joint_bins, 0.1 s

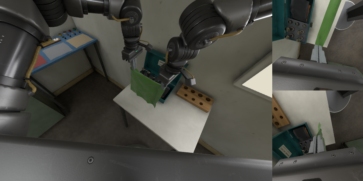R joints 122 16 -112 124 -61 16 -34, 426 -101 306, 4 5 -100, -77 64 0, 2. L joints 113 5 -112 83 -71 27 47, 556 59 305, -3 -5 -100, -85 52 0, 1. Torso joints 828. Base. Head 5 55. Camera 122 9 693, 57 5 -82, 9 -100 0

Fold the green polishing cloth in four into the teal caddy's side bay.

128 128 128 128 128 128 128 7 128 128 128 129 128 128 129 6 128 128 128 119 128 128
